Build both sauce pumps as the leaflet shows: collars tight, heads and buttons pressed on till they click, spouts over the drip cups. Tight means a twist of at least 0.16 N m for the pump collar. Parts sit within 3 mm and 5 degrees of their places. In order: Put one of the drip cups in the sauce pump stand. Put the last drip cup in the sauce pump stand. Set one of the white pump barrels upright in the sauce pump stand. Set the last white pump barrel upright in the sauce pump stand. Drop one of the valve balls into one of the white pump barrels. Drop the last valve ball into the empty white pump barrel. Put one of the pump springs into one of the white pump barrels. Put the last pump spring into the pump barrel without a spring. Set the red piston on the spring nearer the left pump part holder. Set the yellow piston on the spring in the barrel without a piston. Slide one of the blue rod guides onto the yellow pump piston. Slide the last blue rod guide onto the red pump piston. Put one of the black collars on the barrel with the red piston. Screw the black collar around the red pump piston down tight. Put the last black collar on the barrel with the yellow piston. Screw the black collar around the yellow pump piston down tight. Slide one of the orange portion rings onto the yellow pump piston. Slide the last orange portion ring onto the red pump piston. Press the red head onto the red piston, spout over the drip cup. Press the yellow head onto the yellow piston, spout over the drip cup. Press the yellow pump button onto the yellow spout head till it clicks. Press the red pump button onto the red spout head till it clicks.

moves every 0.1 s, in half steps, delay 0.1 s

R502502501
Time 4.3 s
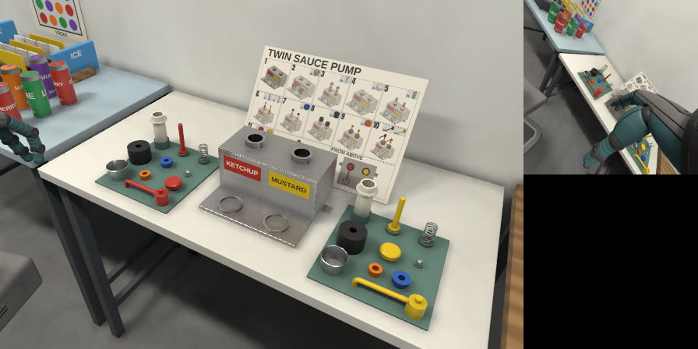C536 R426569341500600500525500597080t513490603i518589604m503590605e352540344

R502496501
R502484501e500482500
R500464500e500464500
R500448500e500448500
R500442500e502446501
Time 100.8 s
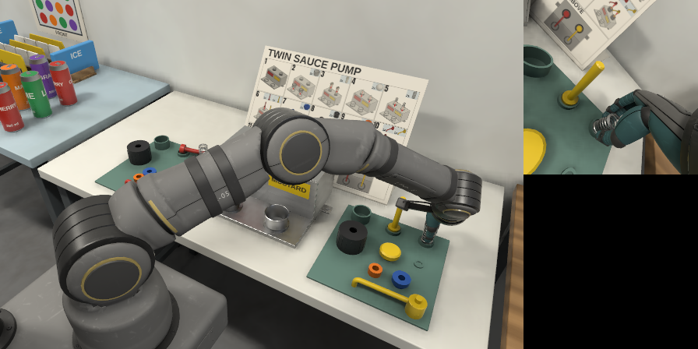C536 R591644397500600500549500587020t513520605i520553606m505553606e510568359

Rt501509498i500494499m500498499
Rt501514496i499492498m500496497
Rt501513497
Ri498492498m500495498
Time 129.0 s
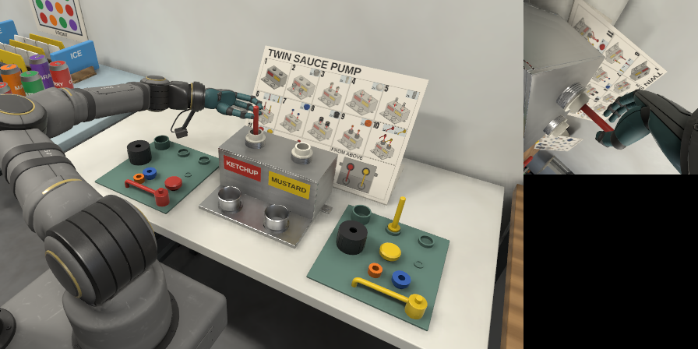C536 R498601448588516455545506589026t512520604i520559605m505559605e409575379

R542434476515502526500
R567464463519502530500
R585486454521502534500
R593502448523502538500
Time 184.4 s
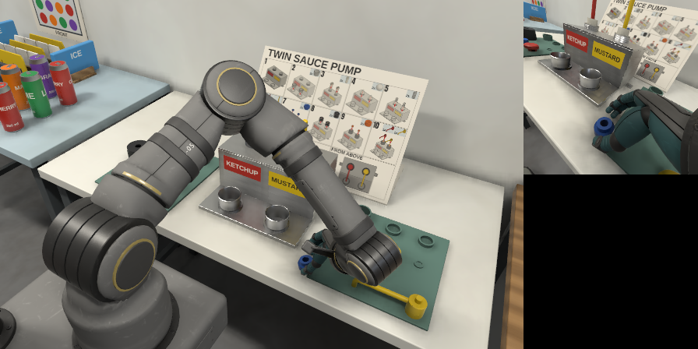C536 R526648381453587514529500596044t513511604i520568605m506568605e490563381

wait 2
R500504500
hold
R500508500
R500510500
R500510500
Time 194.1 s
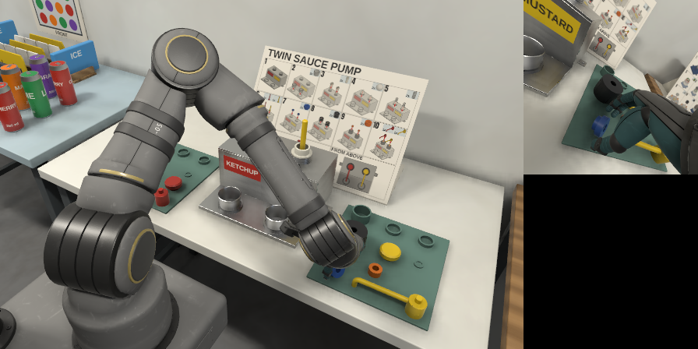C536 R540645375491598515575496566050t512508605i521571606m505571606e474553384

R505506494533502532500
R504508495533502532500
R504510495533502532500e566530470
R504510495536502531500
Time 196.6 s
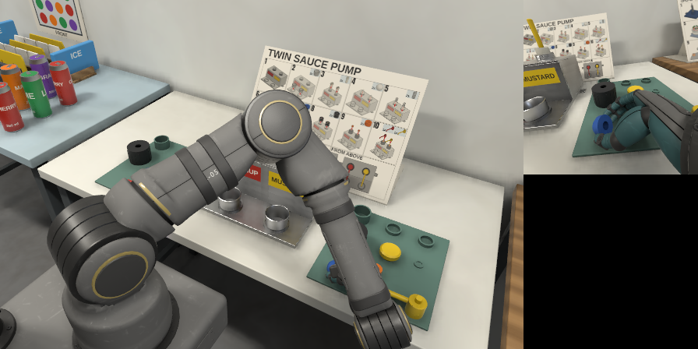C536 R541647374451561562578500562028t513517604i520558605m505557605e505566367

Ri499492498m500492497
hold
hold
R500486500
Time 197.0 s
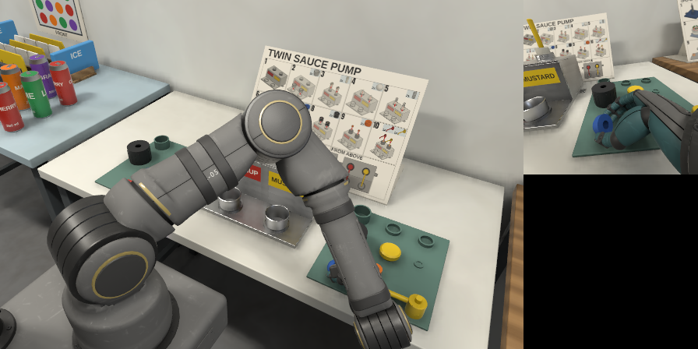C536 R541647374451561562578500562026t512518604i520557605m506557605e505566367

R498468499
R500440500e475458507
R500418500e466446505
R500400500e456434502
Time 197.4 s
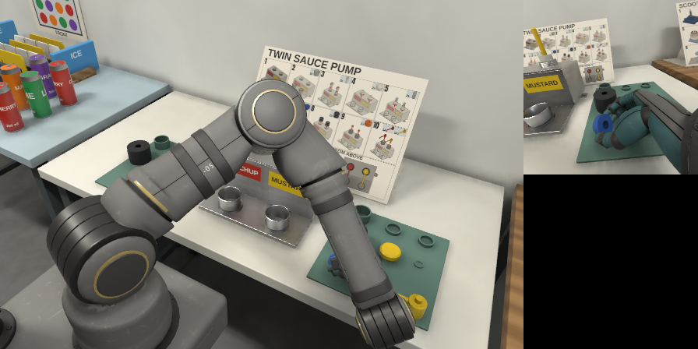C536 R541640374451562562578500562025t512519604i520557605m506555605e503562367

R500390500t502514497m499494499e451430495
R500388500e447430491
R500392500e448436489
R500410500
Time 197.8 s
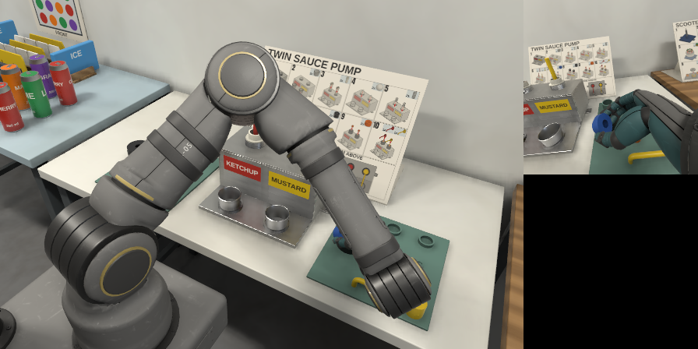C536 R540621374451562562578500562024t513519604i520557605m505555605e495551367

R500432500
R502462501
R502484501
hold
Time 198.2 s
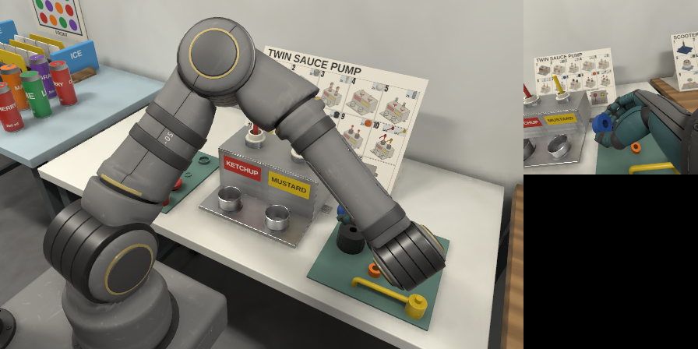C536 R540610374451562562578500562024t513519604i520557605m505555605e489543365

R500502500
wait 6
R495490524492494491500
R489480549485488481500
R482468572480482472500
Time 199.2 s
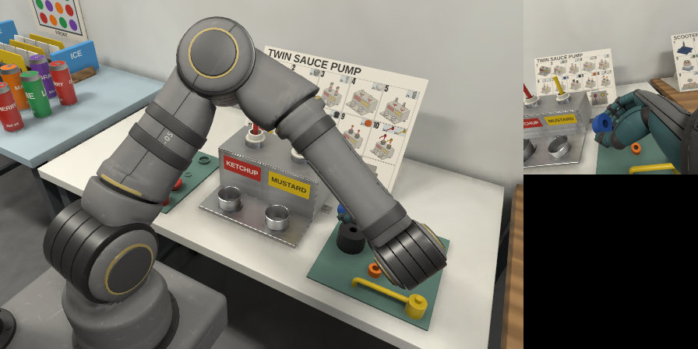C536 R540609375451562561578500563024t513519604i520557605m505555605e488543365

R481466576477480469500
R479466579476478466500e415472516
R479466582475478465500e416480514
R479466582476478466500e419486514
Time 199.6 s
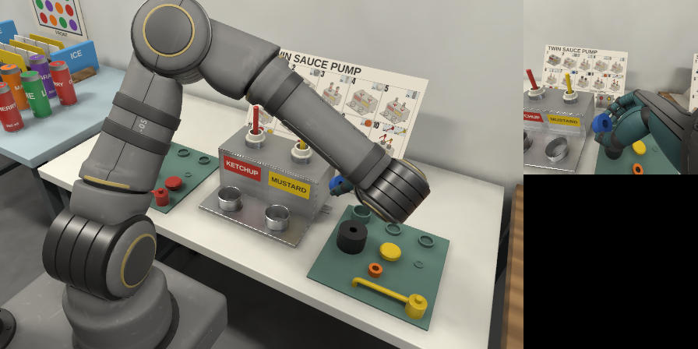C536 R537604387457578546570495572024t513519604i520557605m505555605e474537367

R479466582475478468500
R479468582475478468500
R478470584476478466500
R478470584476478466500
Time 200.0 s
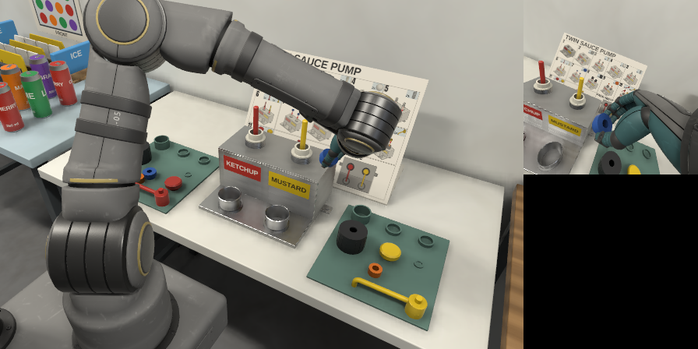C536 R534598401470591528558494581024t513519604i520557605m505555605e461535370

R479470582476480466500
R479470582476480466500
R476472582476478466500
R476476582475478468500
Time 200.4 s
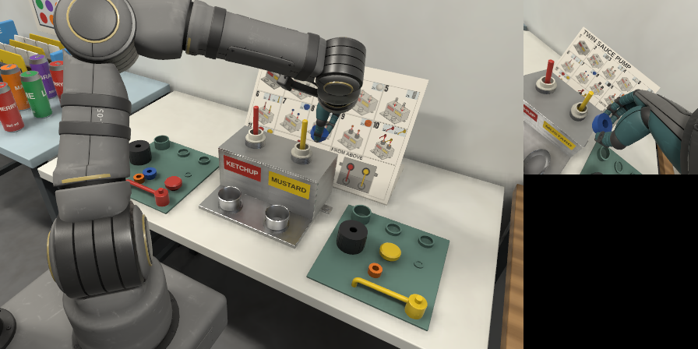C536 R531593414487598512546496589024t513519604i520557605m505555605e451537373

R476478582475478468500i498491498
R480488575480482472500
R483496562484486478500
R490502539492492488500
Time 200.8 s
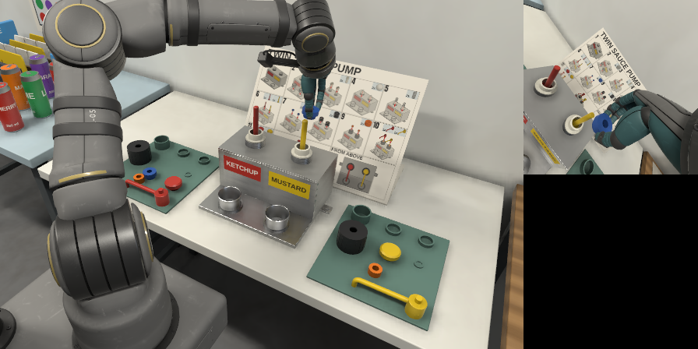C536 R527588428506600496534502594024t513519604i520557605m505555605e444543378

hold
R499502504
hold
R500502500500500500500
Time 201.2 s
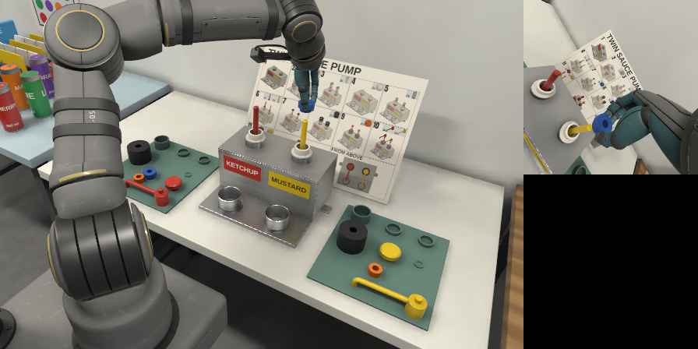C536 R526588433511599493531503595024t513519604i519557606m505554605e443545380

R501504498
R501510498
R503520500501500498500
R502526501
R502528501503500500500
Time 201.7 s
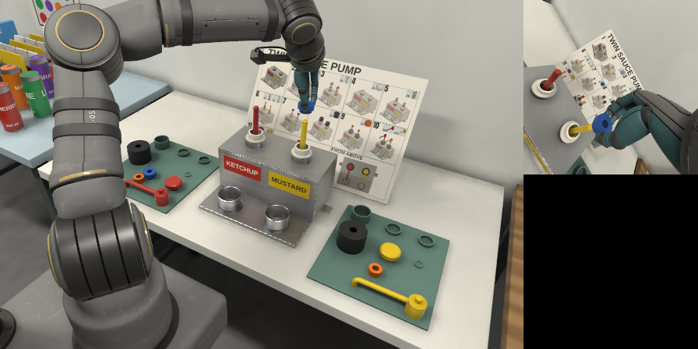C536 R526590433512599493531503595024t513519604i519557606m505554605e443545380

R500526500
R501522498
R501518498
R500514500
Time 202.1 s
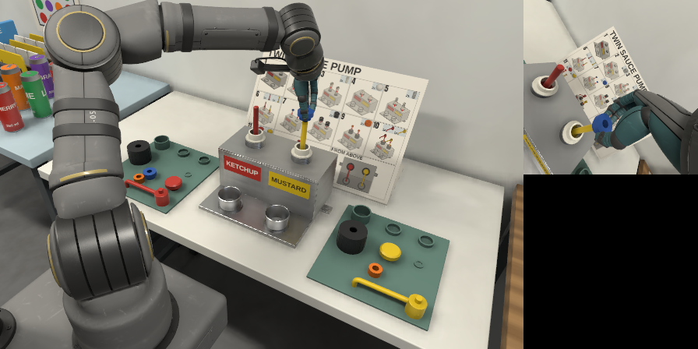C536 R526594433512599494531502595024t513519604i519557606m505554605e443545381

R500510500
hold
hold
hold
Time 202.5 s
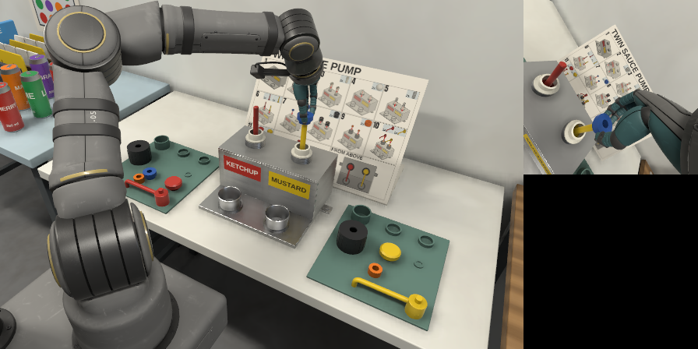C536 R526596433512599494531502595024t513519604i519557606m505554605e443546381

R501520498
R501538498
R501556498
R500560500t500515497m501495498
R500556500e499516513
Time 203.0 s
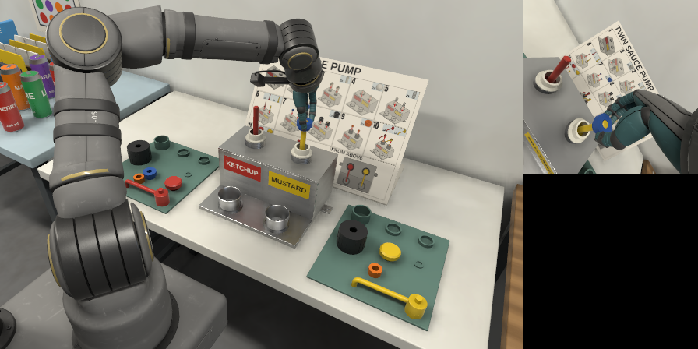C536 R526600433512599494531502595024t513519604i519557606m505554605e443546381

R500548500
R500532500
hold
hold
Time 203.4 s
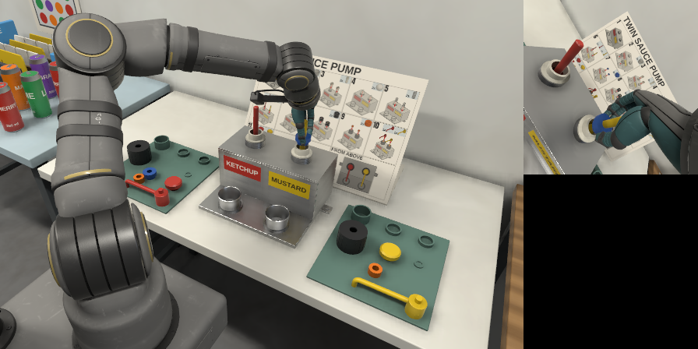C536 R526609433512599494531502595024t512519605i520557606m506555606e443549383

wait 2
R501504498
R501508498
R501512498t502515496i499492498
R502514501
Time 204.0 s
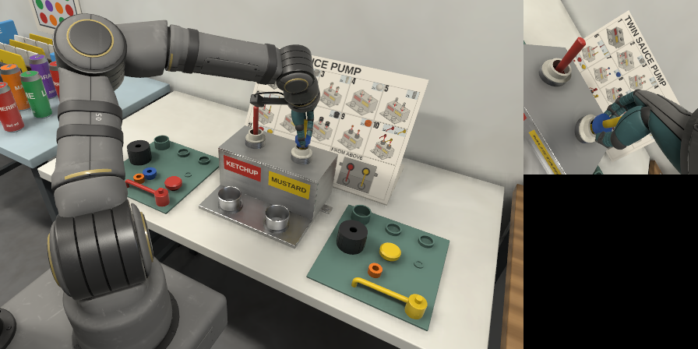C536 R526610433512599494531502595024t512519605i520557606m506555606e443549384

R502514501
hold
hold
hold
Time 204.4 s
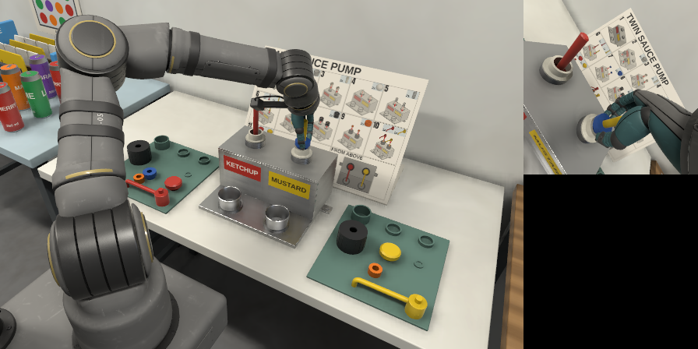C536 R526611433512599494531502595024t512519604i520557606m506555606e443549384

R500506500t502511498i499494499m500496499
R500508500t501504500i500498500m500499500
Rt500499500i500501500m500501500
R501506498t499499500m500501500
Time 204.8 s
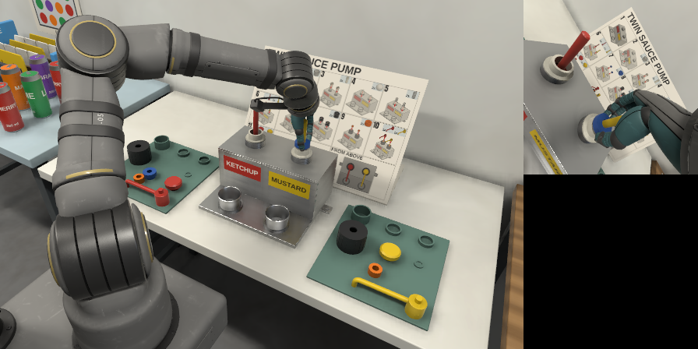C536 R526612433512599494531502595026t513518605i520558606m506556606e443549384

Rt500498500i500502500m500502500
Rt500498500i500502500m500503500
R500502500t500495500i500506500m500507500
Rt500493499i500508499m500510499
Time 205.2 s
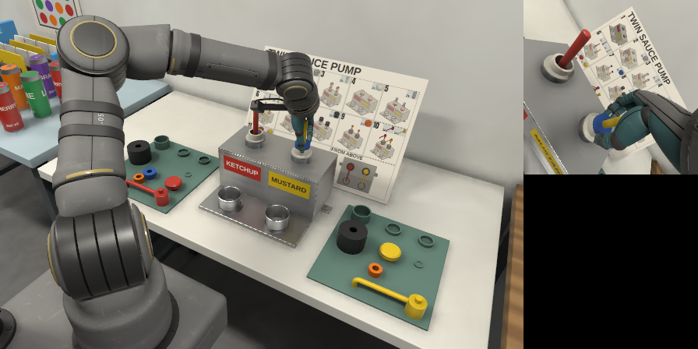C536 R526613433512599494531502595031t512516605i520560606m506558606e443549384

Rt500496499
Rt501498500
R500498500i500502500
R500474500m500502500
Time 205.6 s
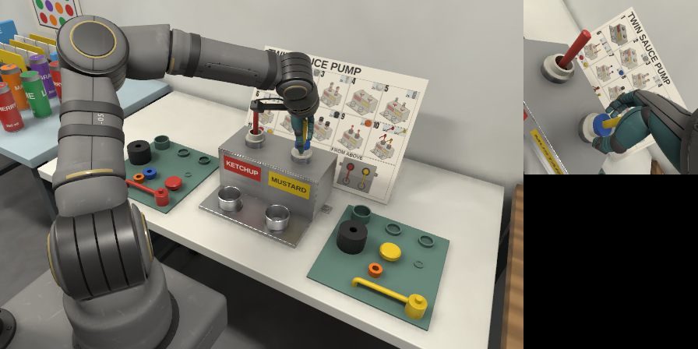C536 R526612433512599494531502595044t512510604i520567605m506567605e443549384

R500446500
R500414500500496500500
R497398500499492502500
R482406503500486503500
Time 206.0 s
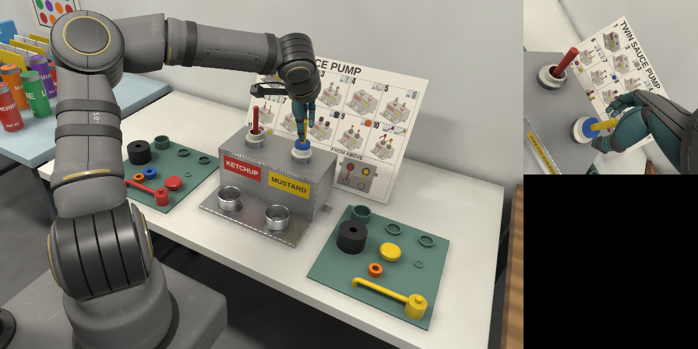C536 R526602433512599494530502596045t513510605i520568605m506569605e443547382

R461428506500482503500
R427458514500476503500
R398482520499472504500
R380504525499468504500
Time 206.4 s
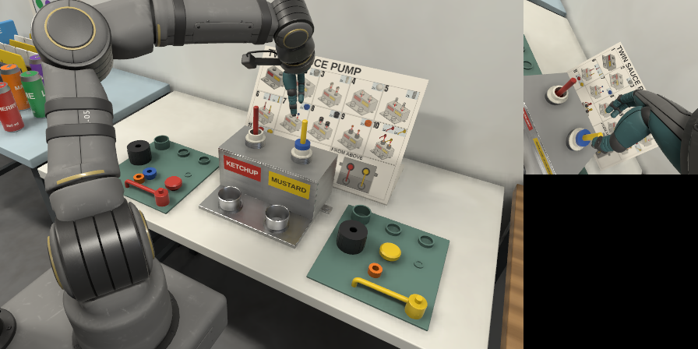C536 R517590434511599496518502598046t513510605i520568605m506569605e441543378

R376520524499468504500e440496469
R376530524500468506500
R377536523500468506500
R378542524499468507500
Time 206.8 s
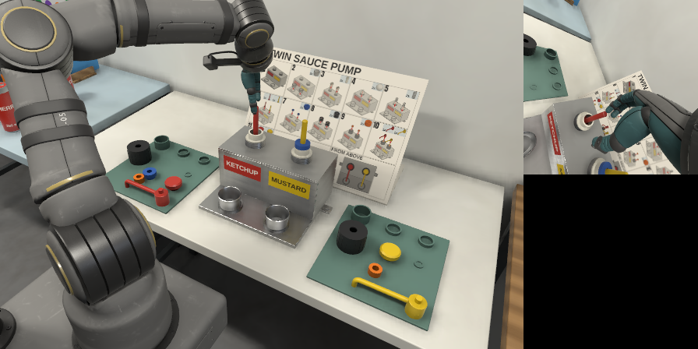C536 R496593439509600498499503600046t513510605i520568605m506569605e430542372

R381546524499466504500
R381552524499466504500
R384554521500468506500
R387560521499468507500
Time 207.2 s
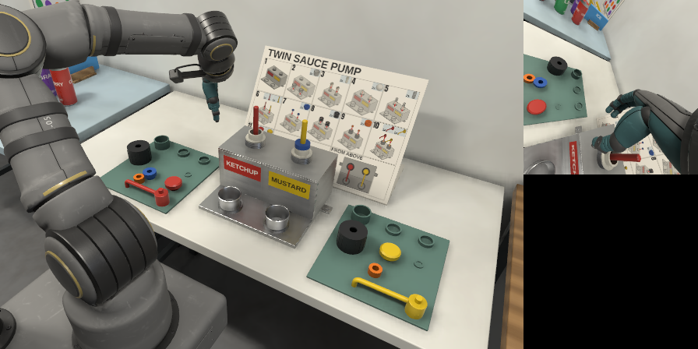C536 R474601443507600499479503598046t513510605i520568605m506569605e423542367

R390562523500468506500
R391568522499468504500
R394572522500468506500e478522507
R399580518500468506500
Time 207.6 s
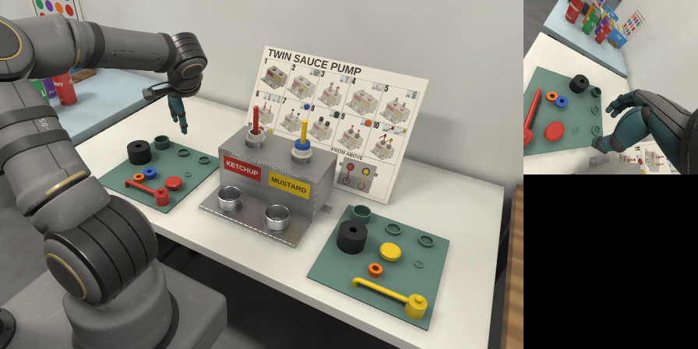C536 R455611446505600499461502592046t513510605i520568605m506569605e419543365

R405588518500468506500
R416596517500468506500
R429602515500468506500
R451594511500474506500
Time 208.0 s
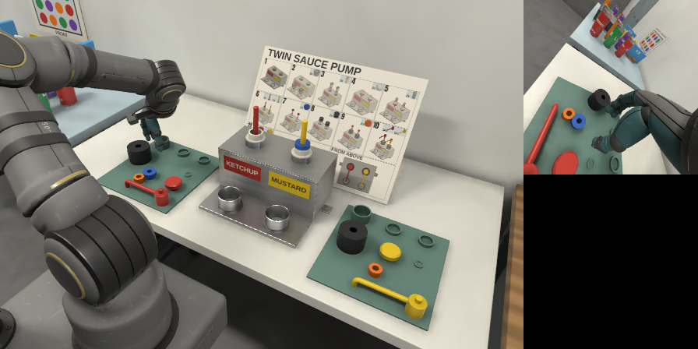C536 R438627450502600500444501583046t513510605i520568605m506569605e416548368

R472576505500482503500e497538531
R490546502502490501500
R497524500
hold
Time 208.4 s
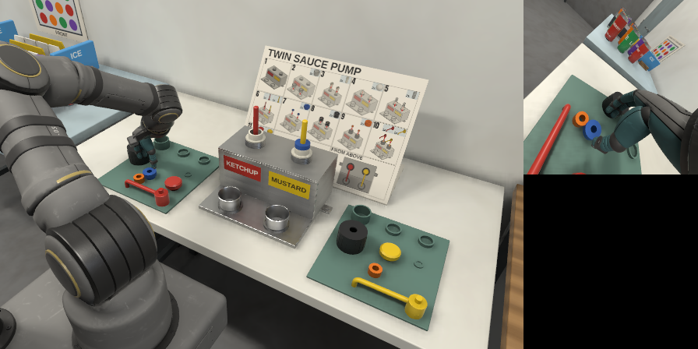C536 R433639451500600500435500576046t513510605i520568605m506569605e416555374

hold
hold
R503522497
R501542496499500502500
R501552496
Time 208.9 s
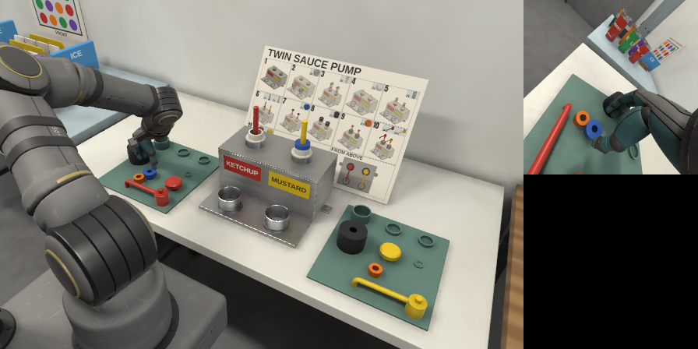C536 R433639451500600501435500576046t513510605i520568605m506569605e416556375

R501542498
R501526498
hold
hold
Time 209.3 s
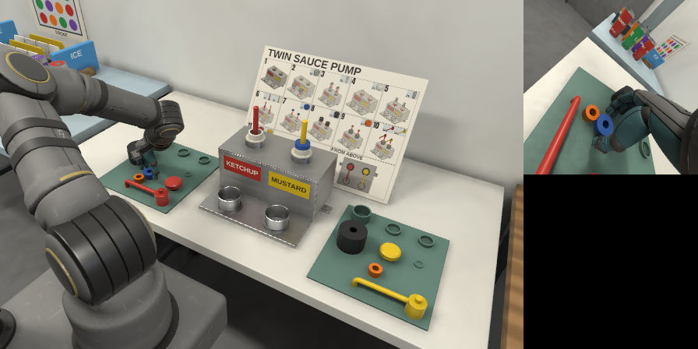C536 R433647450500600500435500576046t513510605i520568605m506569605e416559377

hold
Rt500503500i500497500m500497500
Rt500505500i500495500m500495500
Rt500505500i500495500
Rt500505500i500495500m500495500
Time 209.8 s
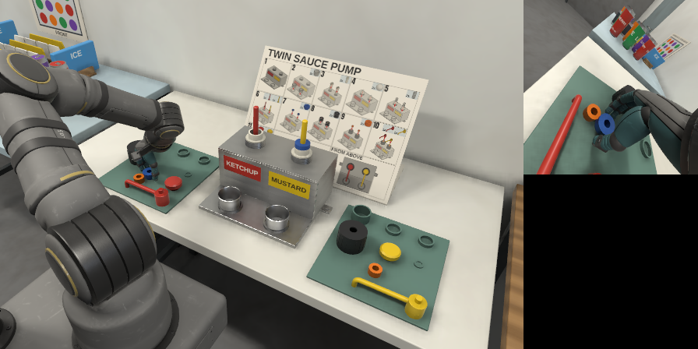C536 R433647450500600500435500576039t513513605i520565605m506566605e416559377

Rt500504500i500495500m500495500
Rt500504500i500495500m500495500
Rt500504500i500496500m500495500
Rt499500500i500498500m500495500
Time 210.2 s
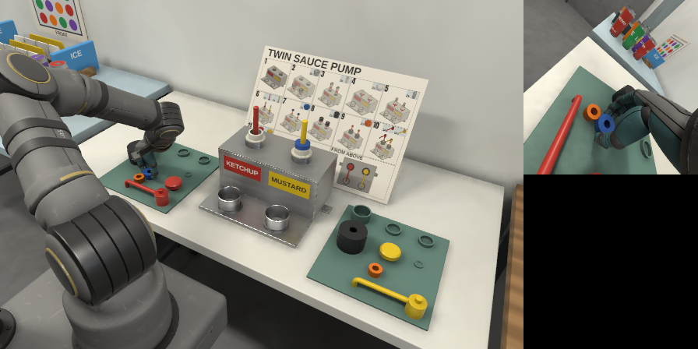C536 R433647450500600500435500576029t513517605i520559605m506560605e416559377

Rt500503500m499499500
Rt500508498i499497499m499498499
Rt501514497i499495499m500497498
Rm500495498
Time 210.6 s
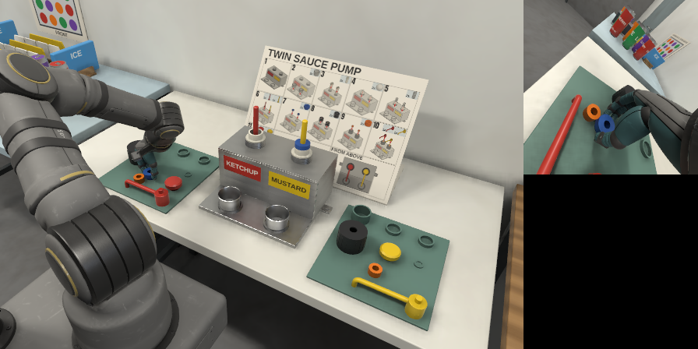C536 R433647450500600500435500576027t513519605i520558605m505559605e416559377

Rt501512497i500494499m500494498
hold
hold
R501482498500504500500m500493498
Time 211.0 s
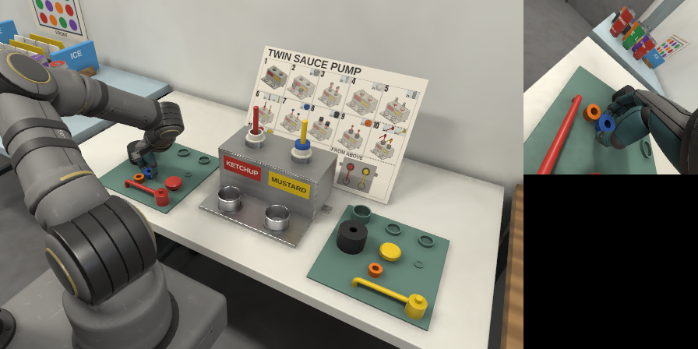C536 R433647450500600500435500576026t513520604i521558605m505559605e416559377

R506458500500508500500e496478480
R520428499500516500500e498462469
R541408499500524500500e503454466
R565400495500530500500e513450466
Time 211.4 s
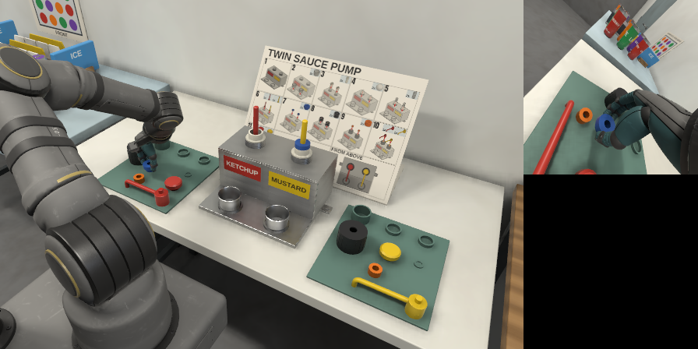C536 R435639450500600500439500579026t513520604i521558605m506559605e415556375

R582402494500532500500e518454473
R595410495500534500500e521464481
R599414496498534499500
R605420496498536499500
